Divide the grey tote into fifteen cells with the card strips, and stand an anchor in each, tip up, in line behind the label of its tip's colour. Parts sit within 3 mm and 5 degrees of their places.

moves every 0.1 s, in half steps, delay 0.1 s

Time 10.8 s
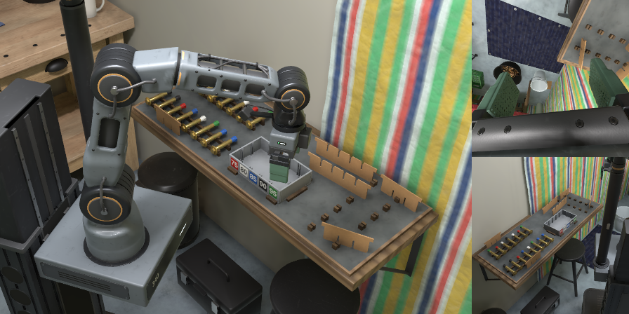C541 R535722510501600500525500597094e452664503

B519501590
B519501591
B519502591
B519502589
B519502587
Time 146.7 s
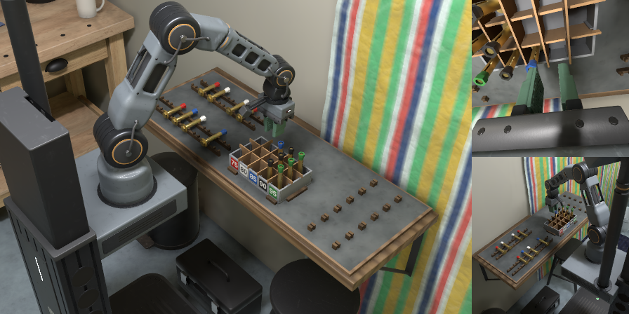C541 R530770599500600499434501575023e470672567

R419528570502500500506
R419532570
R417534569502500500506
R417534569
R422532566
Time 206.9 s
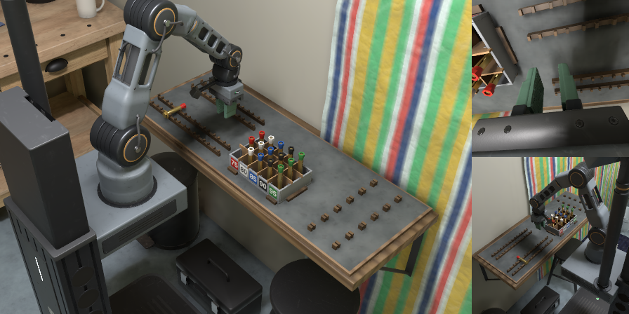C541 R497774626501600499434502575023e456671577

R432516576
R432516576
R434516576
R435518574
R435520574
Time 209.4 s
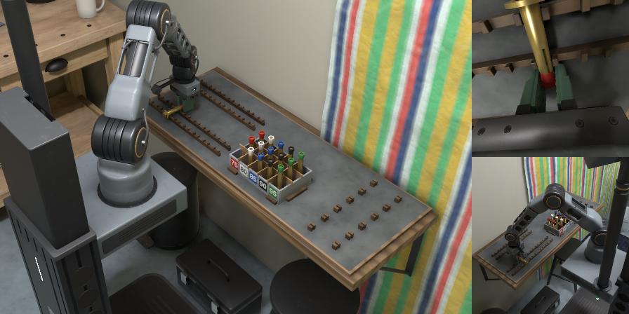C541 R467799664500600500434500575015e451689606

R500496500
R498484498500500500496
R493468495500500500509
R481452483
R467442470
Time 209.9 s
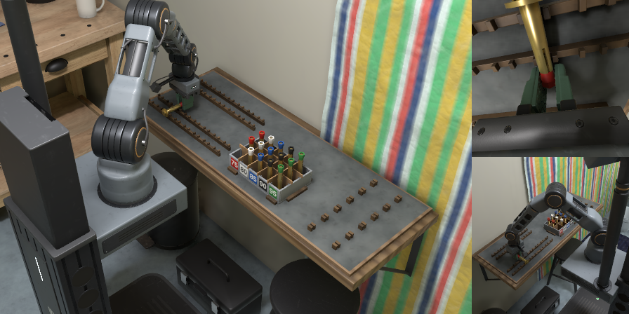C541 R466795663500600500434500575015e450687605

R454448460
R447462455
R450482457
R456496460
R470504473
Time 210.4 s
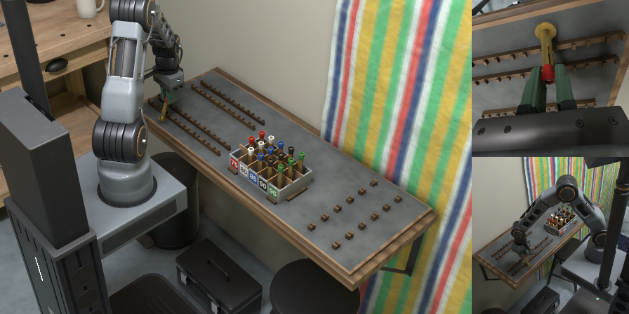C541 R453784652500600500434500575016e442675592

R484506485
hold
hold
hold
R502466500500500500504
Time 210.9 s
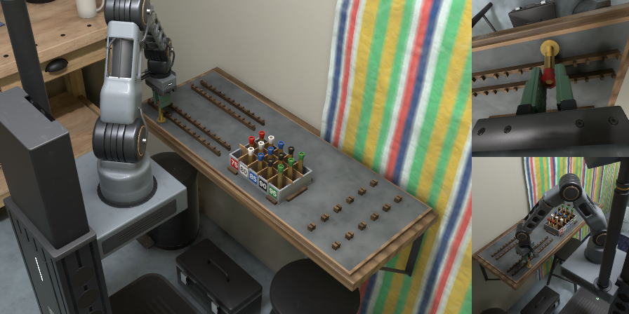C541 R450784649500600500434500575016e441674591

R507432497
R526422480
R549436462
R568460446500500498500
R575482438
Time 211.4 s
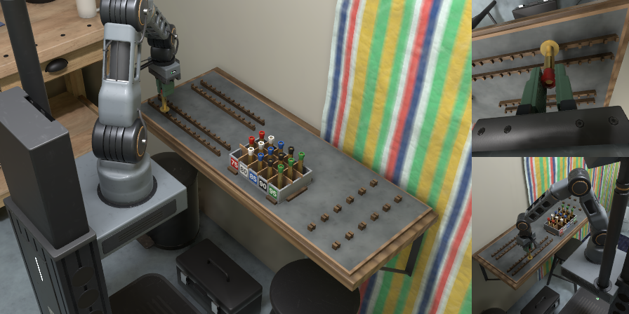C541 R455770644500600500434500575015e442669579

R580492434
R580496434
R580498434498500498500
R580496434
R580496434500500498500
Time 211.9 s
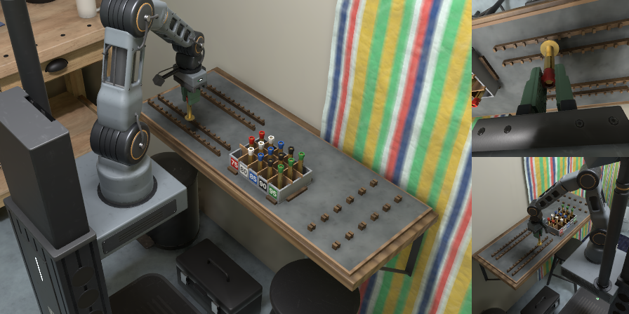C541 R479767625501600500434501575015e446665567

R580496434
R580498432
R580498432498500498500
R579498430
R575498429500500498500
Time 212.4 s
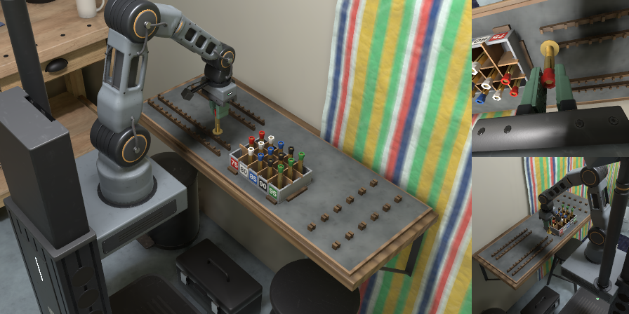C541 R500766607502600501434501575015e450665562

R566500434500500498500
R554500444
R530500467
hold
R502500498
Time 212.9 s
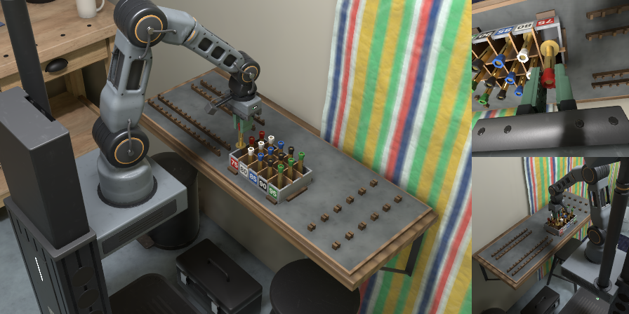C541 R513766593503600501434501575015e454665559

hold
R502504500
R500522500
R500544500
R502562500
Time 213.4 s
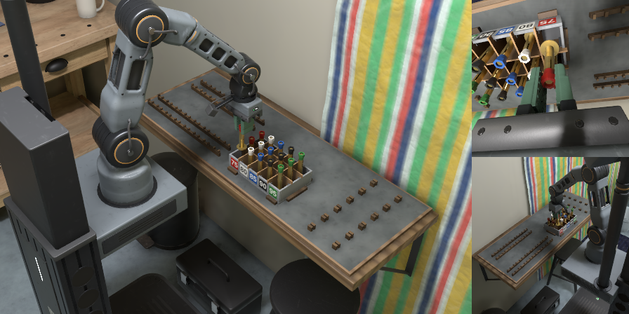C541 R513769593503600501434502575015e457666561

R500568500
R500556500
R500534500
R500516500
hold
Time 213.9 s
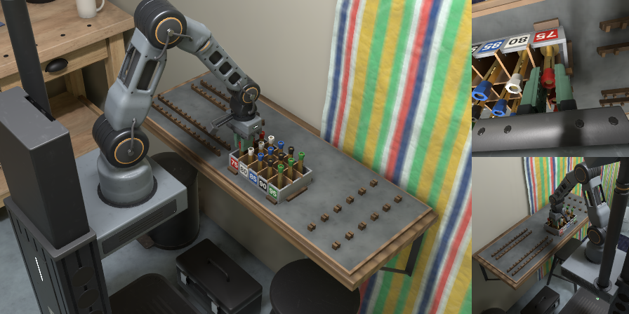C541 R514783593503600501434502575016e464670566

hold
R500500500
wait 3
R500500500500500500510
R500500500500500500508
hold
hold
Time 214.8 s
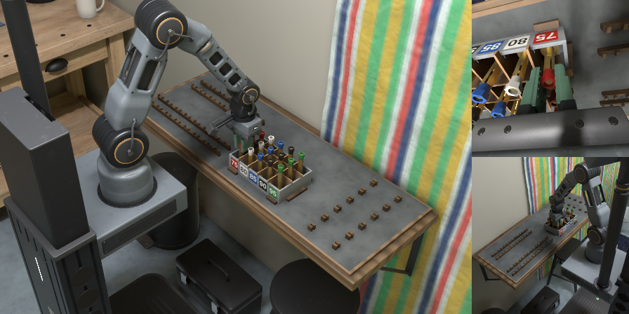C541 R514783593503600501434502575024e464670566

hold
hold
R500488500
R500462500
R500436498
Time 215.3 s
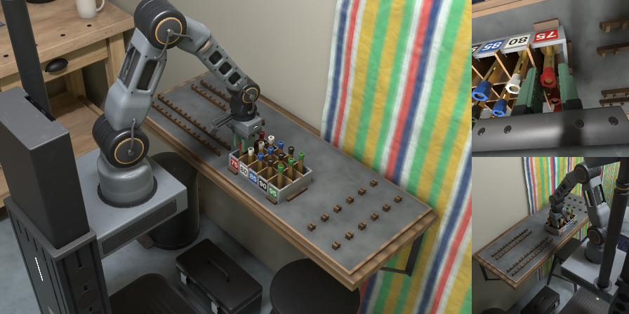C541 R514779593503600501434502575023e462668564

R499418494
R499418482500500502540
R497430457500500502540
R496442437500500502540
R495452424499500504540
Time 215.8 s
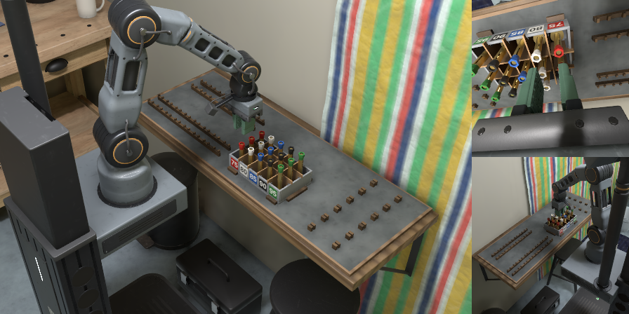C541 R513761586503600501434501575027e451664557

R494462426499500504540
R495468432497500504540
R496476449498500502540
R498490473500500502535
hold
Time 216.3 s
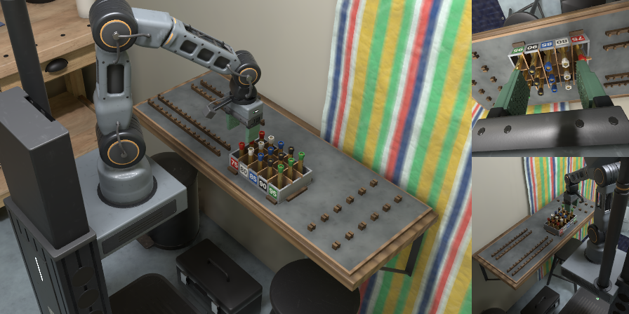C541 R512752570500600500434500575063e440662550

hold
hold
hold
hold
hold
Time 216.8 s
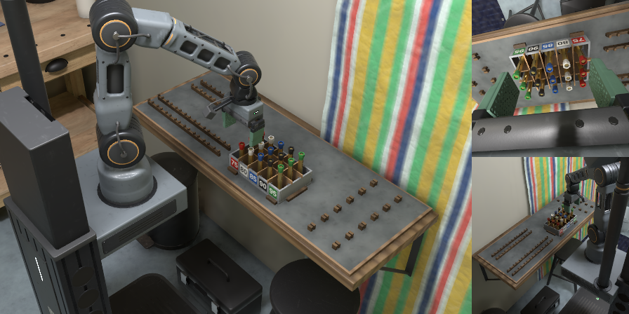C541 R512752569500600500434500575094e440662550

hold
hold
hold
hold
hold
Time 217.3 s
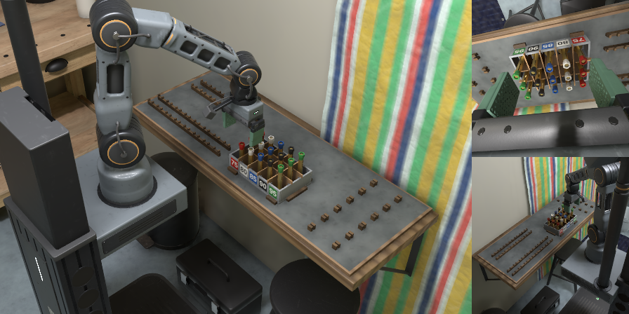C541 R512752569500600500434500575094e440662550

hold
hold
hold
hold
hold
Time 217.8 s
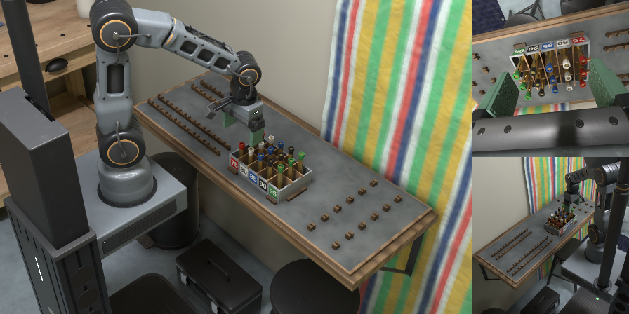C541 R512752569500600500434500575094e440662550

done
